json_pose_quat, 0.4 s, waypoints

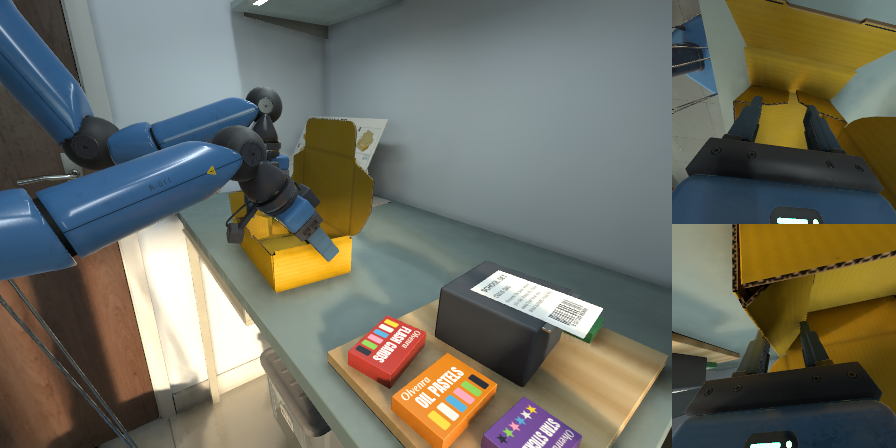R 556 -106 62, 62 8 -78, -4 100 7, 43. L 528 109 77, -5 1 -100, 100 -1 -5, 59. Base. Camera 299 -579 298, 49 81 -34, 86 -52 1
{"right": {"position": [0.556, -0.106, 0.062], "rotation": [0.328, -0.008, 0.944, 0.037], "gripper": 0.043}, "left": {"position": [0.528, 0.109, 0.077], "rotation": [0.019, -0.711, -0.703, 0.014], "gripper": 0.059}, "base": [0.000, 0.000, 0.000]}

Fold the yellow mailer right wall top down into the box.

{"right": {"position": [0.558, -0.106, 0.039], "rotation": [0.328, 0.005, 0.945, -0.003], "gripper": 0.028}, "left": {"position": [0.529, 0.110, 0.062], "rotation": [0.022, -0.712, -0.702, 0.020], "gripper": 0.062}}
